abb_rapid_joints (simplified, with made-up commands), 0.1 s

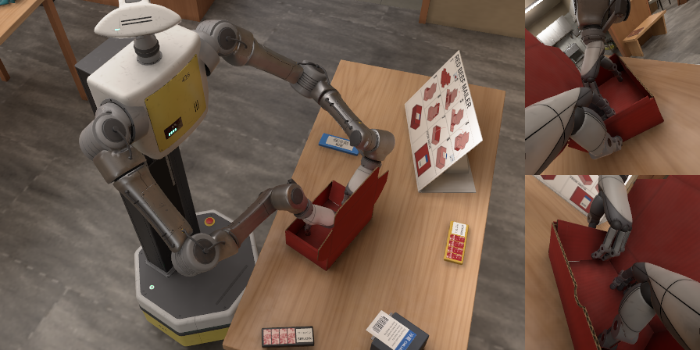R joints 50 18 -86 93 13 -61 73, 548 109 18, 1 0 -100, 86 50 1, 86, tips 10 1 134, 25 99 136, 7 107 135, -11 102 131. L joints 27 41 -29 93 81 -76 -60, 576 246 37, 0 -2 -100, -2 100 -2, 26, tips 16 -33 133, 25 -73 135, 7 -76 135, -11 -76 131. Torso joints 822. Base. Camera 1036 -786 1592, -39 49 -78, 82 57 -5
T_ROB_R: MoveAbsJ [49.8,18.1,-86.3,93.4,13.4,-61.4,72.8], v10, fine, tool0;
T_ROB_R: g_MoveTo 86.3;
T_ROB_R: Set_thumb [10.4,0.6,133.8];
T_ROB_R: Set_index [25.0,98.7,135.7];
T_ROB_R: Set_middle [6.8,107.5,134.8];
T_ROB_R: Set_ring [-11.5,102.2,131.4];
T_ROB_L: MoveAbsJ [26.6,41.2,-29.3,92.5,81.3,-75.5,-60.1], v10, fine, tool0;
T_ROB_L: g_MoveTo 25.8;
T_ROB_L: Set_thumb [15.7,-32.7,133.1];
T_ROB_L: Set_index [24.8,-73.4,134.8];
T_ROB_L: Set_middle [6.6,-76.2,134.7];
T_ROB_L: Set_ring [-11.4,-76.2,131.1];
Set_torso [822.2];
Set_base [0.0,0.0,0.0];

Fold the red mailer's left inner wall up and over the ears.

T_ROB_R: MoveAbsJ [49.0,17.7,-86.9,91.6,12.6,-60.0,73.0], v80, fine, tool0;
T_ROB_R: g_MoveTo 71.3;
T_ROB_R: Set_thumb [10.4,13.0,134.8];
T_ROB_R: Set_index [24.5,94.7,136.7];
T_ROB_R: Set_middle [6.8,101.9,135.8];
T_ROB_R: Set_ring [-11.4,102.1,131.3];
T_ROB_L: MoveAbsJ [26.7,41.1,-29.7,91.7,80.7,-75.4,-60.6], v50, fine, tool0;
T_ROB_L: g_MoveTo 8.1;
T_ROB_L: Set_thumb [14.7,-39.3,131.6];
T_ROB_L: Set_index [23.7,-67.4,133.8];
T_ROB_L: Set_middle [6.6,-73.2,134.2];
T_ROB_L: Set_ring [-11.4,-73.3,130.5];
Set_torso [820.8];
